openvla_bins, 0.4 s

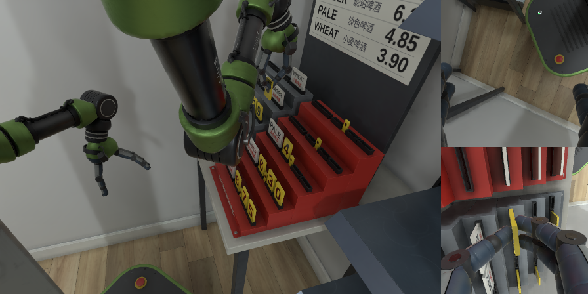R 135 -176 699, -9 79 61, -96 9 -26, 0, tips 0 -8 145, 12 8 147, -12 8 146. L -297 96 800, 43 78 46, -82 55 -15, 126, tips 0 75 145, 12 -74 147, -12 -74 147. Base. Camera 549, 1 -78 -62

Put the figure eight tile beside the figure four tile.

147 170 73 128 127 129 0 128 128 128 128 128 128 128 128 128 128 128 128 128 128 128 255 128 128 128 128 128 128 128 128 128 128 128 128
